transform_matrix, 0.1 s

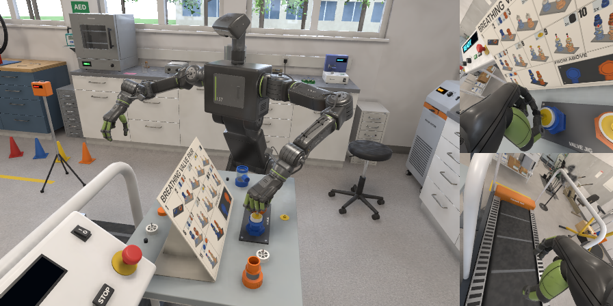R 454 -363 181, 1 3 -100, 99 -15 1, 64, tips 15 7 124, 24 86 126, 6 86 125, -10 41 66, -22 39 59. L 521 362 91, -1 0 -100, -84 55 1, 2, tips 18 -35 106, 19 -59 107, 6 -44 65, -10 -42 58, -21 -41 53. Base. Camera 1289 674 692, -79 -44 -43, -50 87 3
right matrix: 0.151 0.988 0.015 0.454 0.988 -0.151 0.030 -0.363 0.032 0.010 -0.999 0.181; gripper: 0.064; thumb: 0.015 0.007 0.124; index: 0.024 0.086 0.126; middle: 0.006 0.086 0.125; ring: -0.010 0.041 0.066; little: -0.022 0.039 0.059
left matrix: -0.549 -0.836 -0.005 0.521 -0.836 0.549 0.002 0.362 0.001 0.005 -1.000 0.091; gripper: 0.002; thumb: 0.018 -0.035 0.106; index: 0.019 -0.059 0.107; middle: 0.006 -0.044 0.065; ring: -0.010 -0.042 0.058; little: -0.021 -0.041 0.053
base: 0.000 0.000 0.000

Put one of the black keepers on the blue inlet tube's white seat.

right matrix: 0.151 0.988 0.014 0.454 0.988 -0.151 0.031 -0.363 0.032 0.009 -0.999 0.181; ring: -0.010 0.041 0.065; little: -0.021 0.039 0.059
left matrix: -0.549 -0.835 -0.009 0.521 -0.836 0.549 0.003 0.362 0.002 0.009 -1.000 0.086; gripper: 0.000; thumb: 0.018 -0.038 0.105; index: 0.019 -0.056 0.106; ring: -0.010 -0.042 0.057
